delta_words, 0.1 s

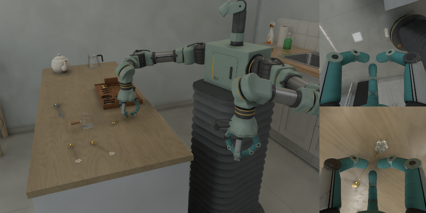R -173 614 1263, 0 100 -1, 70 0 -72, 21, tips 0 -18 133, 16 9 133, -16 9 133. L 254 516 747, 0 100 0, -57 0 82, 17, tips 0 16 133, 14 -8 133, -14 -8 133. Base. Camera 1598, -1 41 91, 100 1 0

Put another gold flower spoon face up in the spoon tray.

R left 1 down 4 tipaway 0 close 1t500500500i500500500m500500500 L open 1t500500500i500500500m500500500
